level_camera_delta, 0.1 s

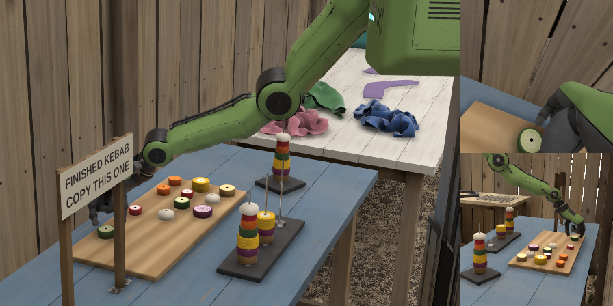R -252 758 1559, -10 98 -18, -88 0 48, 29, tips 15 16 125, 15 78 125, 7 43 74, -10 40 66. Base. Camera 802, 1 35 94, 100 -3 0

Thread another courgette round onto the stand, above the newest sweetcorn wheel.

R500511500500499500492t500505500i500496500m500500500r500500500 B500500500
